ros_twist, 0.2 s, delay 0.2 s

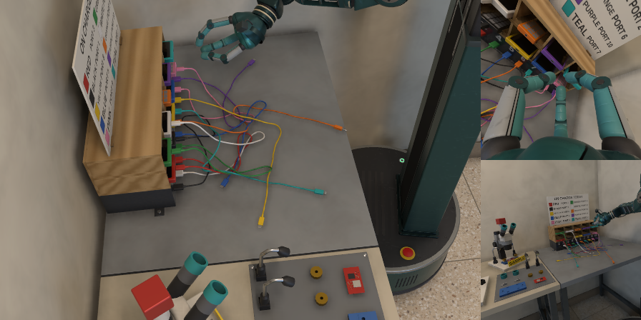R 532 72 202, 90 26 -34, 36 -90 25, 19, tips 0 -19 151, 15 9 151, -15 8 151. Base. Camera 245 1081 1058, 13 -61 -78, -99 -14 -6

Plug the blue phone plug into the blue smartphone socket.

twist: {linear: {x: -0.153, y: -0.014, z: -0.133}, angular: {x: -0.81, y: 0.85, z: 0.25}}
gripper: {position: 0.024}
thumb: {thumb_x: 0.000, thumb_y: 0.000, thumb_z: 0.000}
index: {index_x: 0.000, index_y: 0.000, index_z: 0.000}
middle: {middle_x: 0.000, middle_y: 0.000, middle_z: 0.000}
cmd_vel: {linear: {x: 0.000, y: 0.000}, angular: {z: 0.00}}
